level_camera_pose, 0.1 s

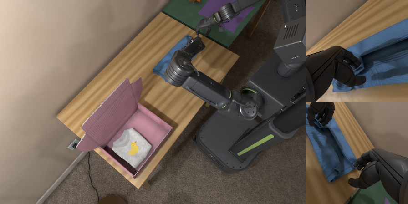R 248 1034 876, 0 100 0, -97 0 24, 30, tips 12 19 104, 18 61 105, 4 61 105, -10 61 102, -23 62 92. L 117 1080 723, 13 99 -4, 94 -14 -32, 30, tips 13 -18 104, 18 -60 105, 3 -61 105, -11 -61 102, -24 -62 92. Base. Camera 1116, -4 92 40, 100 4 0
R562759469500600500403500524030t500500500i500500500m500500500r500500500l500500500 L529770431513599496594486468030t500500500i500500500m500500500r500500500l500500500 B500500500

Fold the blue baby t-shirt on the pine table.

Rl500499500 L531771430513599495594486468029m500501500r500501500
